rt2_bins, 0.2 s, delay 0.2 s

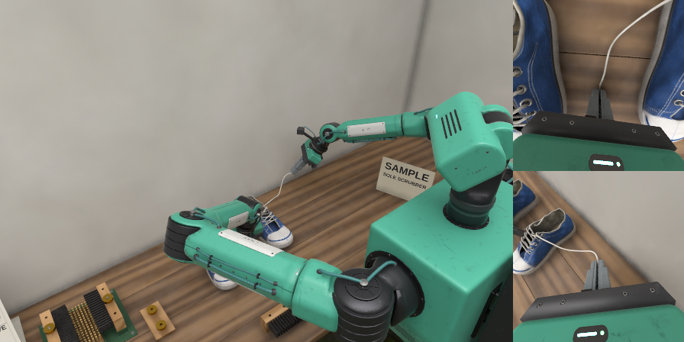R 786 -200 127, 36 51 -78, 83 -56 1, 2. L 649 133 16, 13 -1 -99, -12 -99 0, 2. Base. Camera -200 650 1073, 67 -46 -59, -58 -81 -3

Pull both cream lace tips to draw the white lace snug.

0 128 128 128 128 128 128 255 128 128 128 128 128 128 219 128 128 128
